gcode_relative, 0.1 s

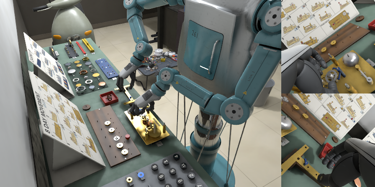R 352 -264 55, 5 0 -100, 100 -1 5, 24, tips 15 27 124, 24 66 125, 7 66 125. L 373 -44 55, 0 -17 -99, -100 -1 0, 22, tips 17 -21 107, 17 -73 108, 6 -43 74. Base. Camera 692 640 717, -34 -73 -59, -89 45 -4

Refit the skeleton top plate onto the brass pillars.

T1 G91 G1 X0.0 Y0.0 Z0.0 A0.0 B0.0 C0.0 S23.9
T2 G91 G1 X-0.2 Y0.5 Z10.5 A0.0 B0.0 C0.0 S22.3
